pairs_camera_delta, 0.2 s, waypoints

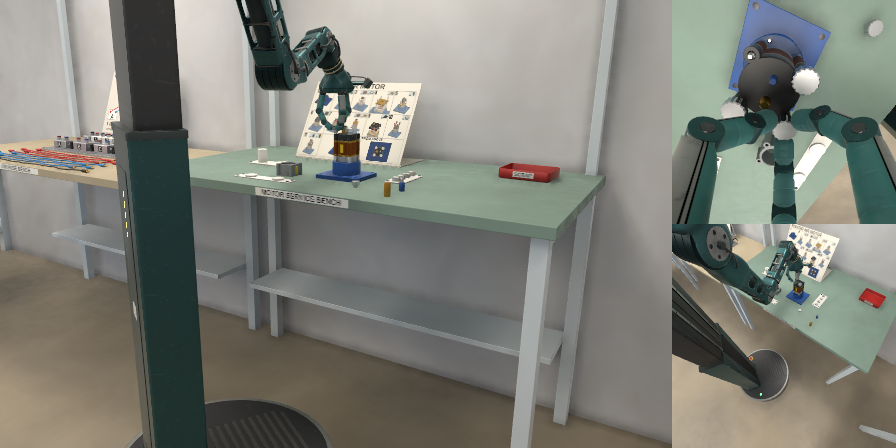R 1 -285 1654, 0 97 26, -64 20 -74, 16, tips 0 -15 151, 14 8 151, -15 9 151. Base. Camera 1166, 0 -96 -26

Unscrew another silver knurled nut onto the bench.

position x=+0 y=-4 z=-1 rotation rx=+0.2 ry=-0.1 rz=+0.2 grip=-15 thumb thumb_x=+0 thumb_y=+9 thumb_z=-4 index index_x=-11 index_y=-7 index_z=-6 middle middle_x=+13 middle_y=-8 middle_z=-7 | base forward=+0 left=+0 turn_left=+0.0
